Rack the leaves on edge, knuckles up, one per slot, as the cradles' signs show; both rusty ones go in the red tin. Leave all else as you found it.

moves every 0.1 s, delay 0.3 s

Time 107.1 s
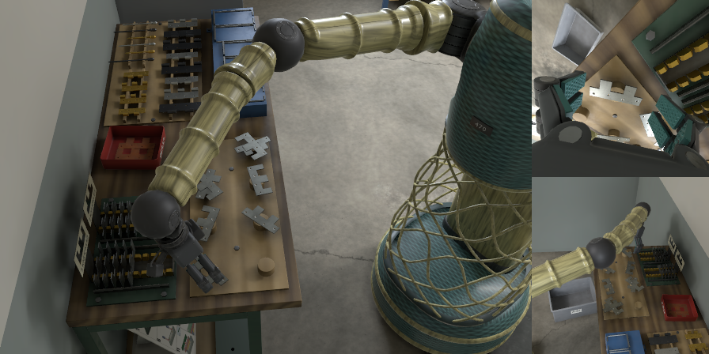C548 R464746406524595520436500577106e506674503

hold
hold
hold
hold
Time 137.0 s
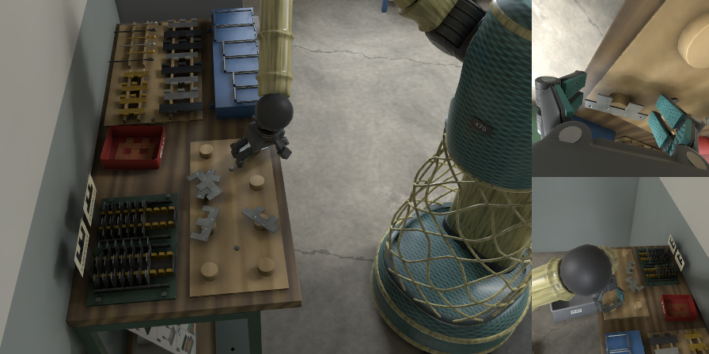C548 R493755502481591537411500454103e515625572

R500496500
R501490500
R501483500
R500480499500498500500e506493509
R498482498502490499500e505495509
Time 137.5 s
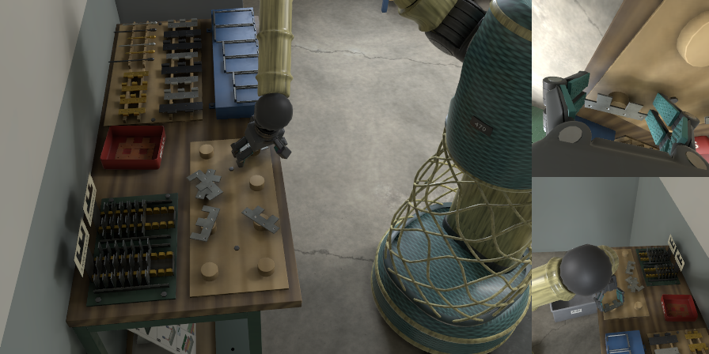C548 R493755502481591537411500454099e516625572

R496484496504479499500e505494505
R491484491506468499500e506492501
R487483486509461500500e506491497
R482484483512458500500e504492491
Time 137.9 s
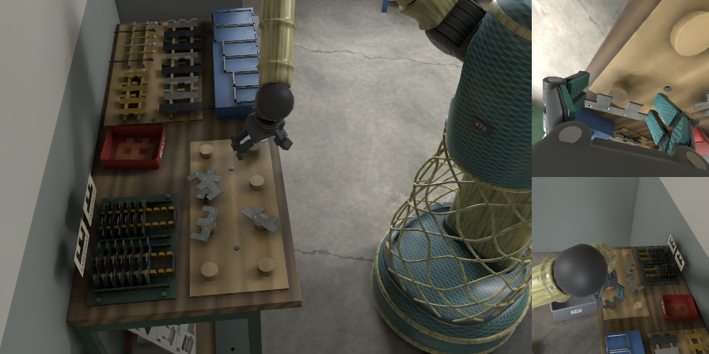C548 R493747501480591536414501448099e518622575

R479487480514457499500e503492487
R477490478516458499500e502493483
R477491477518458500500e502494481
R476492476520459501500e503494478
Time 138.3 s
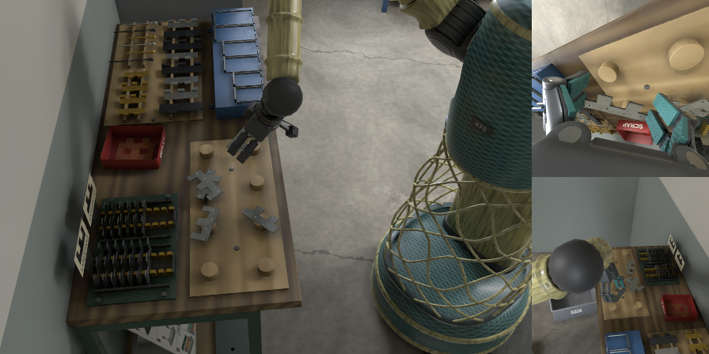C548 R487741496462587531454511412099e520618574

R475493476522460501500e503494476
R474495476523461501500e503494474
R474496476524462502500e503494472
R474498475526463503500e504495470
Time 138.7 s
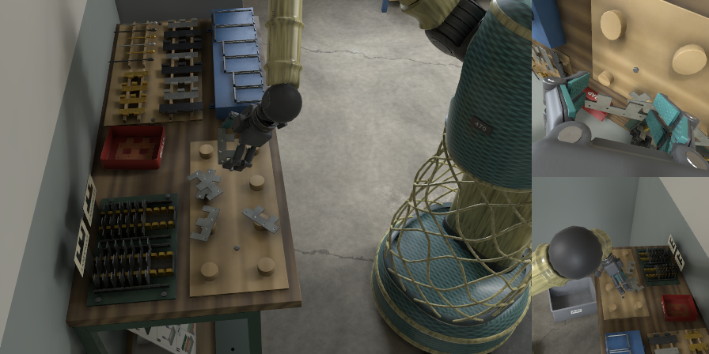C548 R477737486446580525513537408099e521616566

R474499475527464503500e505496467
R473499475529465503500e506496466
R473499475530466504500e506497464
R473502476531467505500e507498462
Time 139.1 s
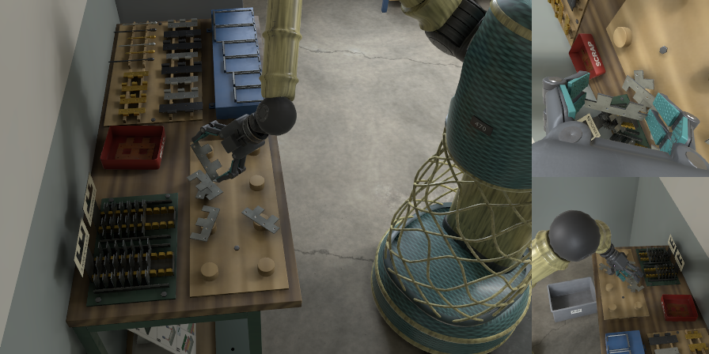C548 R466735476432571517555565448099e523614554

R474503476532468505500e508499461
R474503476533469505500e509501459
R474504477534470506500e509503457
R474506478534471507500e510506455
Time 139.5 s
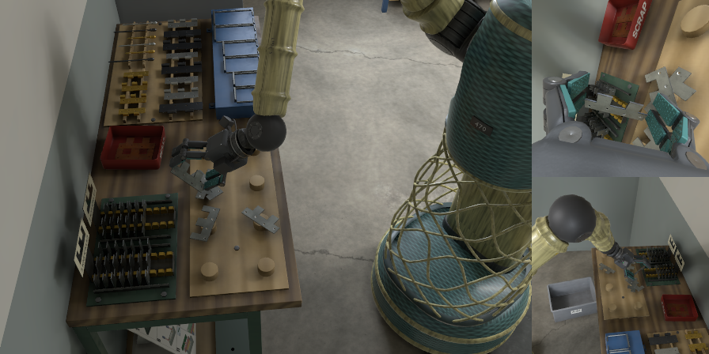C548 R454736465422562510562577512099e525612538

R475508479535473507500e511509454
R476510480536474508500e511512453
R477511483535475508500e511514454
R482513488531480507500e509515461
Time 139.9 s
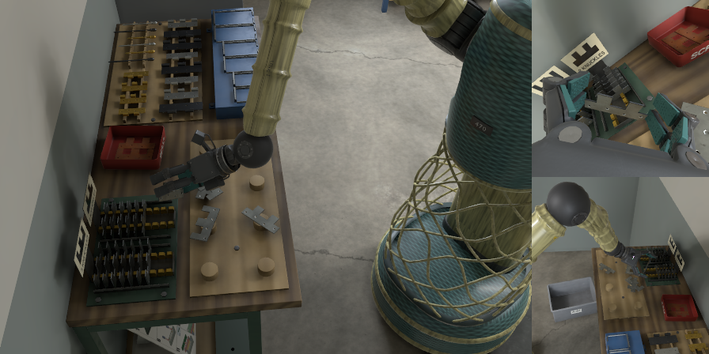C548 R442737455414552501537559572099e530613520

R487512492524485505500
R492508496516490503500
R496505499510494502500
R499502500
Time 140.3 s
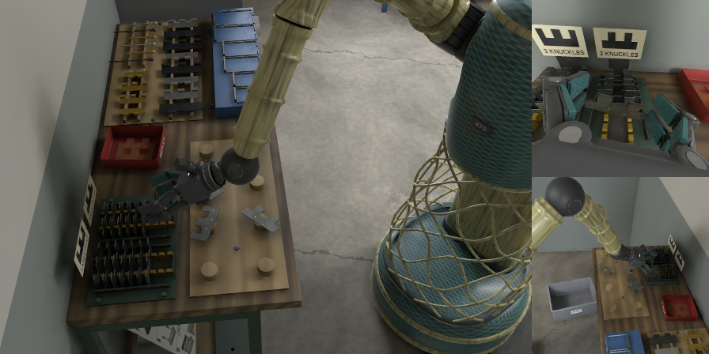C548 R433742448410543494501516599099e534619501

hold
hold
R499501502500501500500
R498502503
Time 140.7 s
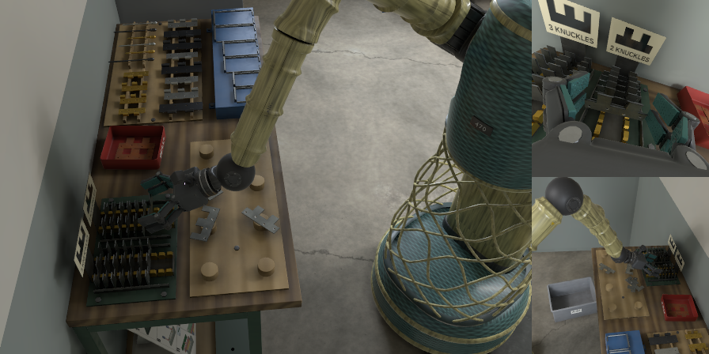C548 R431745447409541491490499600099e535622495

R499505502500501500500
R500506500
R501508499
R501509500
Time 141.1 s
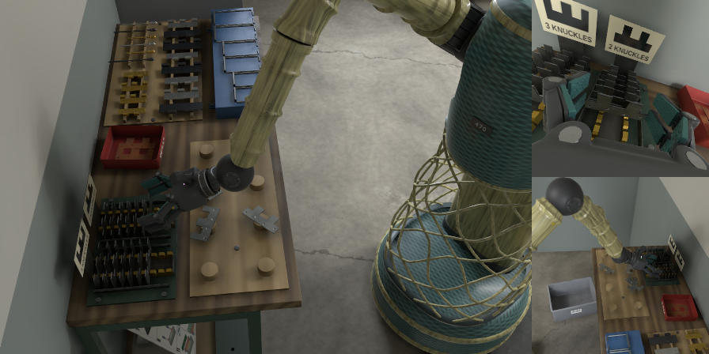C548 R430746448409541492491499600099e535623495

R500509501
R500507500
hold
hold
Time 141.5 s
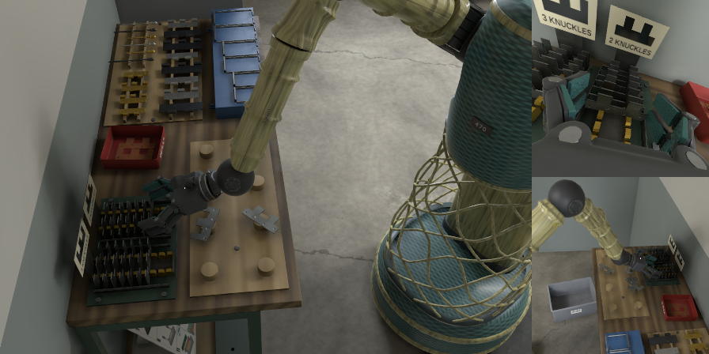C548 R430750448409541493492499600099e534625494

hold
R500500500500500500510
R500500500500500500507
hold
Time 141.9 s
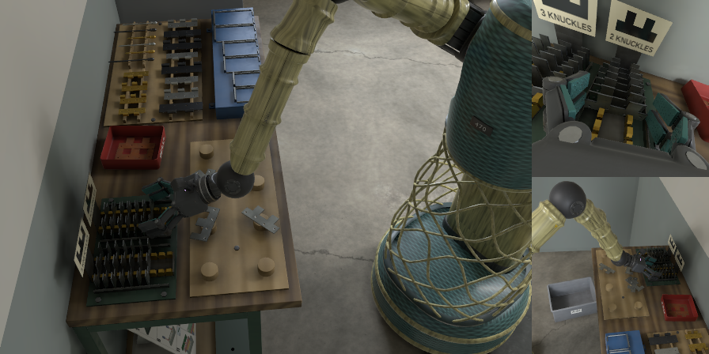C548 R430751447409541493492499600099e533626493

hold
R501499500
R505495501
R509490501499501500500
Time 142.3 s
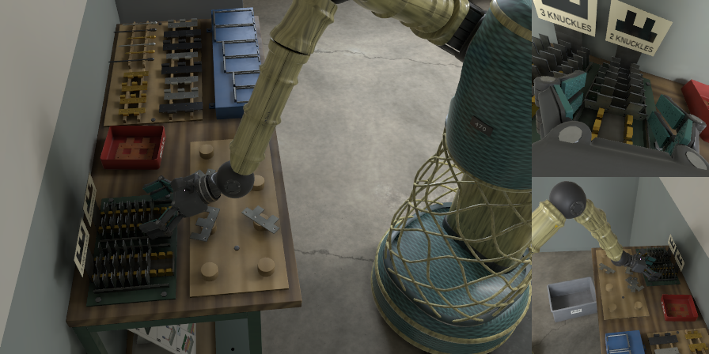C548 R430751448409541493492499600106e533626493

R513484500496504499500
R517481500492508496500
R525480501485516492500e512476513
R533480502478523488500e511474520
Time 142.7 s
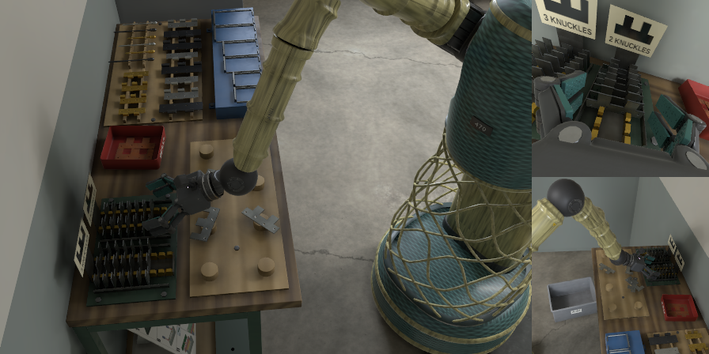C548 R432748448409542493493501600106e535624494

R539484502474527486500e508475525
R542487501473529485500e503478529
R542491500472529484500e498482533
R542494500471529484500e495486537
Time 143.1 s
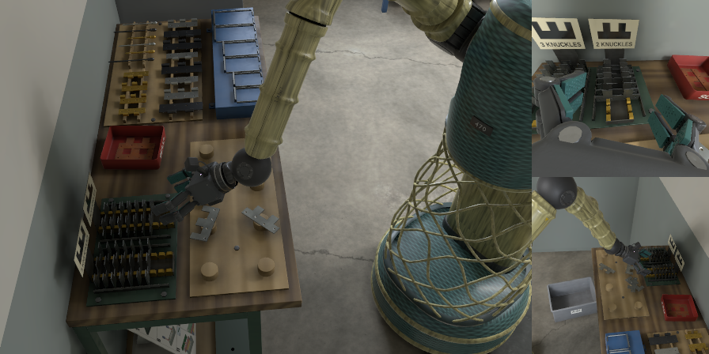C548 R444740449415553504521525595106e540614499

R542496501471530484500e492490539
R542498500472530484500e490492540
R541501500472530484500e489495540
R540502499471530484500e490496540
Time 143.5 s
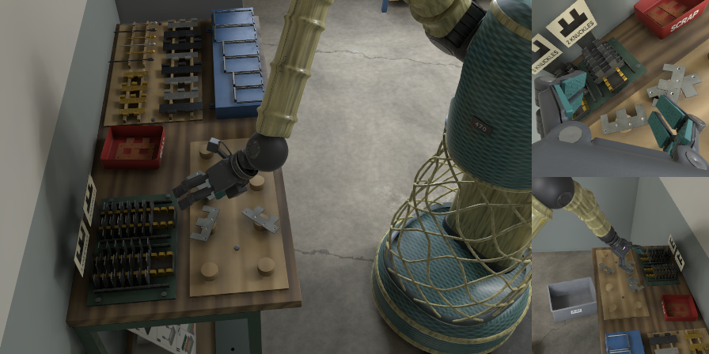C548 R462736449433574511564549560106e540606513

R541504499471530484500e491498540
R540506499471530484500e492499538
R538511499471530484500e494499533
R534514499471529485500e497498524
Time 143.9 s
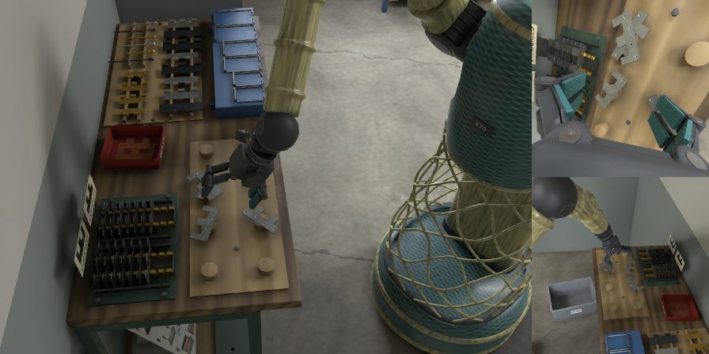C548 R480737449455589501589545504106e537603529

R528516499475525486500e501497512
R521517499480519489500e506495497
R512517499488512493500e506497488
R506513499495505497500
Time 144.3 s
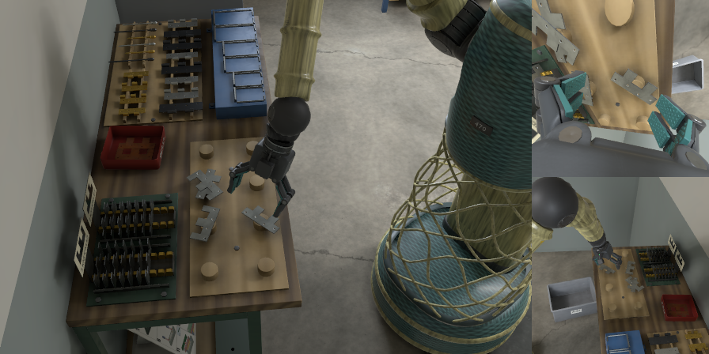C548 R496741448470593478586516451106e535601541

R502507500
hold
hold
R500500500
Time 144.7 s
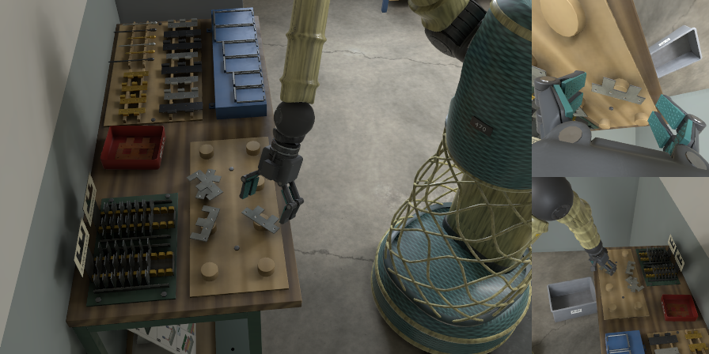C548 R500748448474591468578500437106e539599536

hold
hold
hold
hold
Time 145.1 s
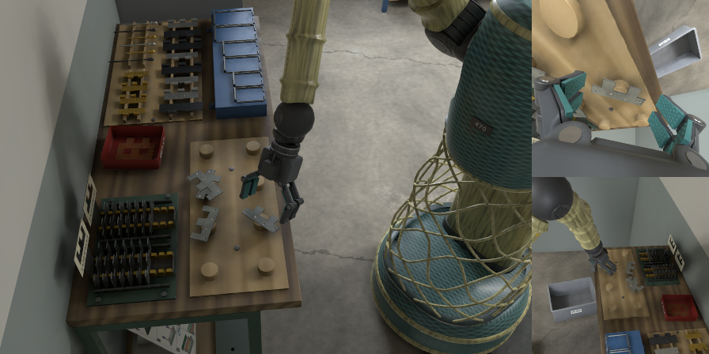C548 R500748448474591468578500437106e539600536

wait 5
R500504500500500499500
R500509500500500498500
R499514500
R500516500
R501513499
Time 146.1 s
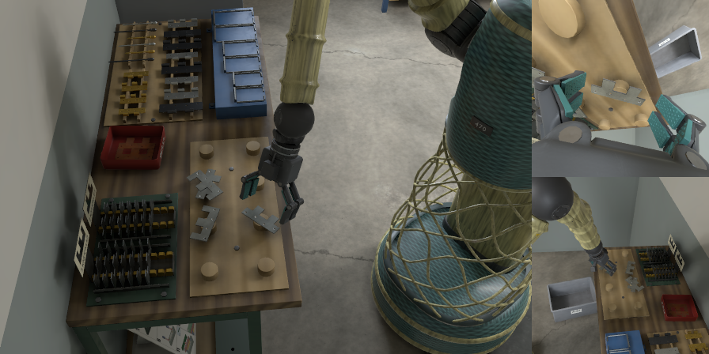C548 R500748448475591469578500437106e538600536

R501509500
R500505501e501501493
hold
hold
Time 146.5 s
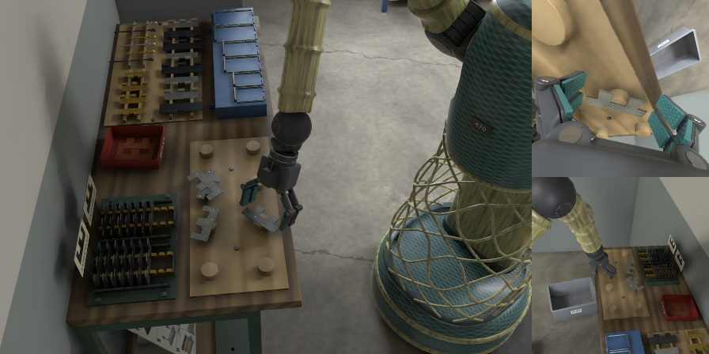C548 R500754448476592468578499437106e538602530

hold
R501499499500500500484
hold
R500500500
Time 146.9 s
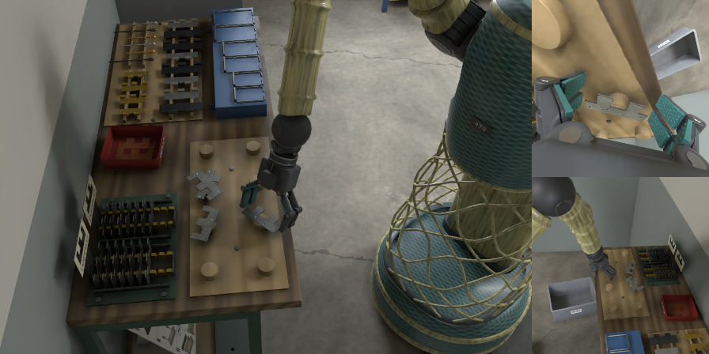C548 R500756449476592468578499437106e538602528

hold
R500499500
R500496500
R500492500
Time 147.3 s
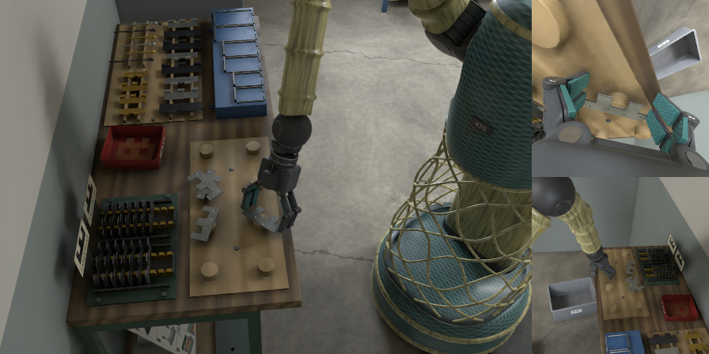C548 R500756448476592468578499437099e538602528

R500485500
R500481500501499500500
R498482500504495498500e480511540
R496487500506489496500e469524546
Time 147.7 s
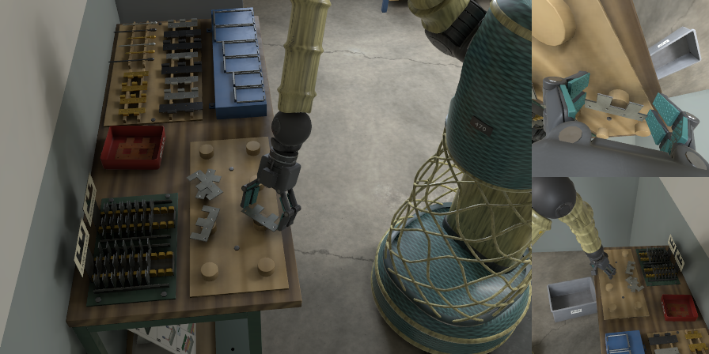C548 R500753448476592469578499437099e537602530

R492491501509484494500e462535547
R487491501512479493500e461542538
R483489501515476493500e466541523
R477490501518472494500
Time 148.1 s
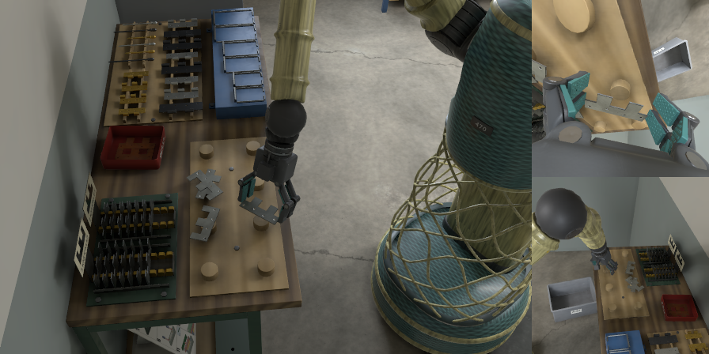C548 R499747448482595473584500446099e530606546

R470492501522467496500
R465493501525463499500
R462494500526462502500e497512450
R460495500526462506500e502507448
